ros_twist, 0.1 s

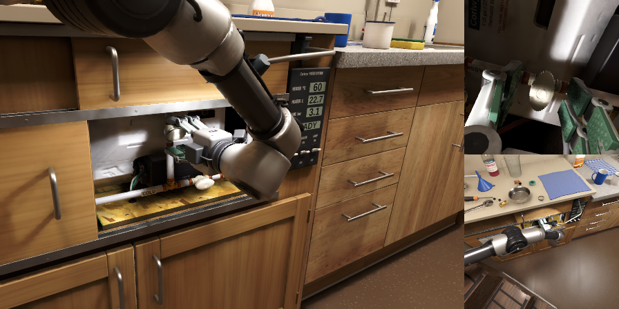R 102 -810 727, 80 -59 1, 1 1 -100, 56. Camera -153 -100 966, 17 -92 -35, -98 -20 5

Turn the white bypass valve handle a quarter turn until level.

twist: {linear: {x: -0.096, y: 0.071, z: 0.001}, angular: {x: 0.00, y: 0.00, z: 0.00}}
gripper: {position: 0.056}
